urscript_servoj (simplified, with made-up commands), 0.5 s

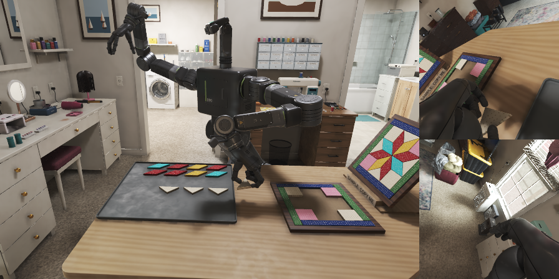R joints 133 69 -68 97 95 -115 29, 343 -393 474, 0 0 -100, 100 0 0, 96, tips 15 -12 123, 21 106 124, 4 106 125, -13 107 122, -28 104 102. L joints 84 66 -92 108 60 -111 141, 404 431 59, 1 0 -100, 18 -98 0, 21, tips 17 -21 107, 17 -70 108, 6 -43 71, -10 -40 63, -22 -39 57. Torso joints 293. Base. Camera 1059 851 514, -69 -63 -35, -67 74 1
right: servoj([2.3182, 1.2056, -1.1803, 1.6865, 1.6522, -2.0131, 0.5045])
right: rq_move(0)
right: set_thumb([0.015, -0.012, 0.123])
right: set_index([0.021, 0.106, 0.124])
right: set_middle([0.004, 0.106, 0.125])
right: set_ring([-0.013, 0.107, 0.122])
right: set_little([-0.028, 0.104, 0.102])
left: servoj([1.4652, 1.1466, -1.6115, 1.8856, 1.0546, -1.9368, 2.4607])
left: rq_move(200)
left: set_thumb([0.017, -0.021, 0.107])
left: set_index([0.017, -0.070, 0.108])
left: set_middle([0.006, -0.043, 0.071])
left: set_ring([-0.010, -0.040, 0.063])
left: set_little([-0.022, -0.039, 0.057])
set_torso([0.293])
set_base([0.000, 0.000, 0.0000])

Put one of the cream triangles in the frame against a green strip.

left: servoj([1.4057, 1.4004, -1.5697, 1.8284, 1.1105, -1.9159, 2.5219])
left: rq_move(203)
left: set_thumb([0.017, -0.022, 0.105])
left: set_index([0.017, -0.069, 0.107])
left: set_little([-0.021, -0.039, 0.056])
